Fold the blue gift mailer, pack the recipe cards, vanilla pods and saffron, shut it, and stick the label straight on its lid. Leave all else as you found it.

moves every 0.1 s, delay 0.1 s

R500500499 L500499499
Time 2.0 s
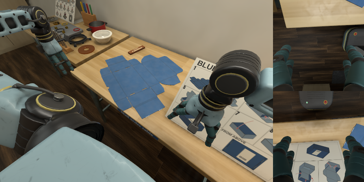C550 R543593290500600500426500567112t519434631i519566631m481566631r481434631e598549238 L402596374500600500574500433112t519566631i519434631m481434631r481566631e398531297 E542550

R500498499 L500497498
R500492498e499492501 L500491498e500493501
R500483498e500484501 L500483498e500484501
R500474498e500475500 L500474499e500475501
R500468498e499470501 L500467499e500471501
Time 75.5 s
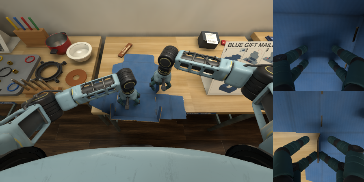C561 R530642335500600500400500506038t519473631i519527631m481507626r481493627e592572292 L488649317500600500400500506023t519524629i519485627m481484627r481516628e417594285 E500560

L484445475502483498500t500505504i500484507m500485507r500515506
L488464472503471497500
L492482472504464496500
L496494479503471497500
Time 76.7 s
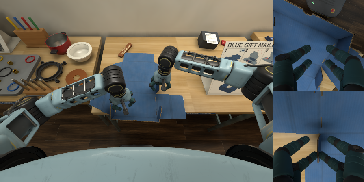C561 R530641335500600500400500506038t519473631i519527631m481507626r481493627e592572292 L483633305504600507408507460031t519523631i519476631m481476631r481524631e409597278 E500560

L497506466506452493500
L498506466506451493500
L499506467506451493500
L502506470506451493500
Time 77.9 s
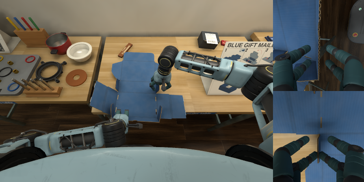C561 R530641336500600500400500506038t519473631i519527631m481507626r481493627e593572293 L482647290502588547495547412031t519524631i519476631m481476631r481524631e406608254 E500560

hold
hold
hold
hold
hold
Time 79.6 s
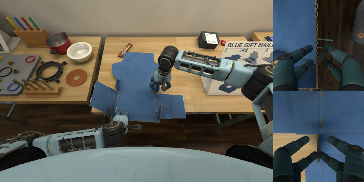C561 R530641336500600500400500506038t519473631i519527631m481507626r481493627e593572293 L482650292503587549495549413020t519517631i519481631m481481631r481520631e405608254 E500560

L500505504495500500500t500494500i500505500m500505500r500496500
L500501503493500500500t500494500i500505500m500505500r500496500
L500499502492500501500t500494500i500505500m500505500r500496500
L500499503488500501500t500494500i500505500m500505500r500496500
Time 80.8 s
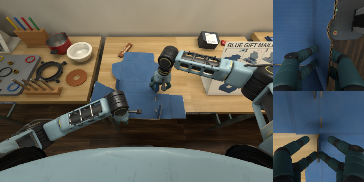C561 R530641335500600500400500506038t519473631i519527631m481507626r481493627e592572293 L482652296500600504494504400000t519506631i519493630m481493630r481507630e412608263 E500560

L500499502491500500500i500536473m500535473
Lt500472482r500468476
hold
hold
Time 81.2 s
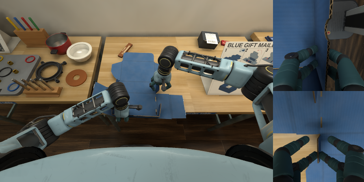C561 R530641335500600500400500506038t519473631i519527631m481507626r481493627e593572293 L482652296500600493494493400000t519505631i519493630m481494630r481507629e415608266 E500560

hold
R499497489
R497495479
R496495470
R496498467
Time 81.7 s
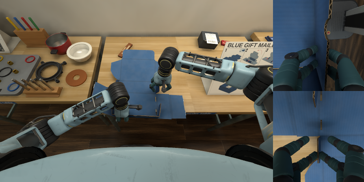C561 R530641332500600500400500506038t519473631i519527631m481507626r481493627e594572292 L482652296500600493494493400000t519505631i519493630m481494630r481507629e415608266 E500560

R496503466
R496507467
R497512469
R497516470
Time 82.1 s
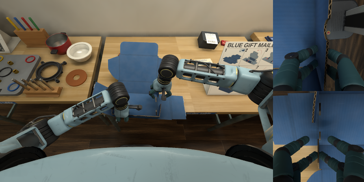C561 R529641322500600501400500506038t519473631i519527631m481507626r481493627e597573290 L482652296500600493493493400000t519505631i519493630m481493630r481506629e415608266 E500560

R497520473
R497522476
R497518483 L500499499
hold
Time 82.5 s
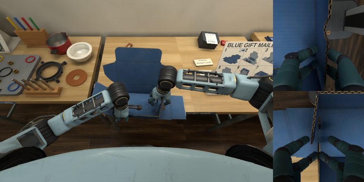C560 R528647314500600501400500506038t519473631i519527631m481507626r481493626e598576288 L482652297500600493493493400000t519505631i519493630m481493630r481506629e415608266 E500560

hold
hold
R500501499
hold
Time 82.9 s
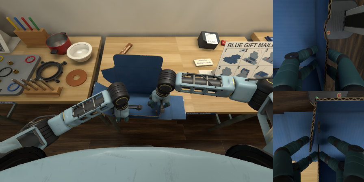C561 R527649312500600500400500506038t519473631i519527631m481507626r481493627e598577287 L482652296500600493493493400000t519505631i519493630m481493630r481506629e415608266 E500560

Rt500515501i500492501
Rt500517499i500486497
Rt500518498i500485497
Rt500516496i500485496
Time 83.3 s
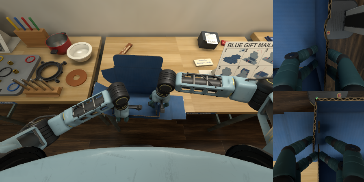C561 R527649312500600500400500506011t519489631i519516630m481507626r481493626e598577287 L482652296500600493493493400000t519505631i519493630m481493630r481506629e415608266 E500560

Ri500487496
Ri500488496
Rt499508496i500487495
hold
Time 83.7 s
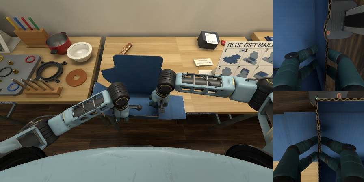C561 R528649312500600500400500506000t519495630i519510629m481507626r481493627e598577287 L482652296500600493493493400000t519505631i519493630m481493630r481506629e415608266 E500560

hold
Rt500506497
Rt501510495
Rt501513492
Rt501517489
Rt500519487
Rt500521485
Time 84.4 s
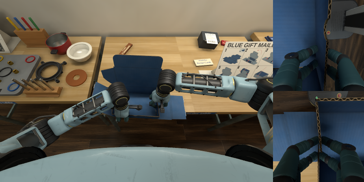C561 R528649312500600500400500506000t519497628i519511629m481507626r481493626e598577287 L482652296500600493493493400000t519505631i519493630m481493630r481506629e415608266 E500560

hold
hold
hold
R500502499505500500500 Lt500482490i500524486m500523486r500480488
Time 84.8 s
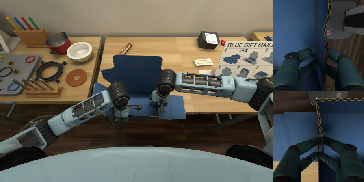C561 R528649312500600500400500506000t519500627i519513630m481507626r481493626e598577287 L482652296500600493493493400000t519505631i519493630m481493630r481506629e415608266 E500560

R500504499510500499500 Lt500497498i500504498m500504498r500496498
R500506498514500499500 L500498499t500502500i500498500m500498500r500502500
R499507498514500499500 L500494499501499500500t500504500i500497500m500497500r500504500
R499506498510500500500 L501477499504499500500t500509500i500493500m500493500r500508501e496493511
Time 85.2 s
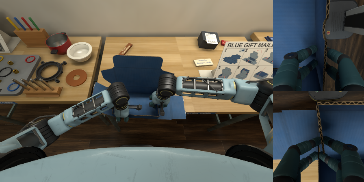C560 R528650313500599511400500506000t519501626i519514630m481507626r481493626e599577286 L482652297500600493494493400001t519507631i519490631m481491631r481508630e415608266 E500560

L501458499507500500500t500515500i500486500m500486500r500515501e491483524
L499446501509506499500t500512500i500489500m500489500r500510501e485472533
L496444503510515498500t500506500i500494500m500493500e479464536
L490455506510526496500m500498500e470457531
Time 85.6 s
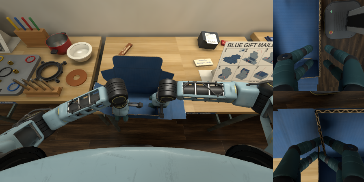C560 R527650313500599517400499506000t519503625i519516630m481507626r481493626e599578285 L482639297500600501491501400025t519521631i519479631m481480631r481520631e413604272 E500560

Re498499502 L486467508509534495500r500501500e465458519
L483477510509540495500
L483482511508542495500
L482484512508543495500
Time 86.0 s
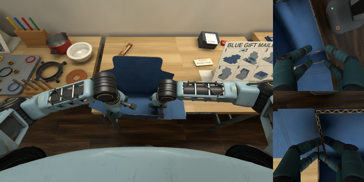C560 R527650313500598517400499506000t519503625i519516630m481507626r481493626e600578285 L478628300509599511452514414026t519521631i519479631m481479631r481521631e400589278 E500560

L483485512508543495500
R501504499 L482485512508544494500e469478482
L483485512508544494500
L482485512508544494500
